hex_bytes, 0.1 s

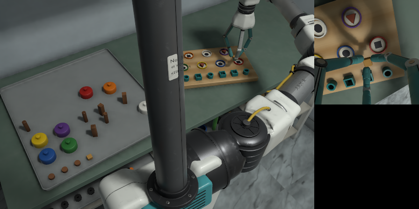R 315 763 964, -1 100 -1, 80 0 -60, 16, tips 0 -13 200, 13 8 199, -14 8 199. Base. Camera 836, 0 74 67, 100 0 0

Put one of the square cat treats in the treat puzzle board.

8337FC83F800800800FD6800800800800800800800800800800800800
